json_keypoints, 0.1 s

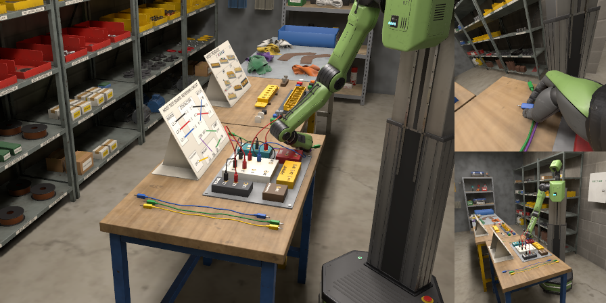R 182 -367 814, -42 -58 -70, -81 59 0, 4, tips 16 33 125, 16 60 126, 6 44 74, -10 40 66. Base. Camera 1644 1123 1676, -54 -74 -40, -81 58 1
{"arm": {"points": [232.1, -298.4, 897.8, 191.5, -374.6, 813.6, 171.8, -360.2, 813.6], "thumb": [15.8, 32.7, 124.7], "index": [15.6, 60.3, 126.3], "middle": [6.5, 43.9, 73.8], "ring": [-10.1, 40.4, 65.9]}, "base": [0.0, 0.0, 0.000]}

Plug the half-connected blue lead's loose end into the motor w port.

{"arm": {"points": [232.1, -298.7, 896.6, 190.0, -373.7, 812.4, 173.4, -361.6, 812.4], "thumb": [14.6, 35.2, 124.4], "index": [16.6, 53.3, 126.3], "middle": [6.3, 44.0, 73.7], "ring": [-10.0, 40.5, 65.2]}, "base": [0.3, 0.0, 0.000]}
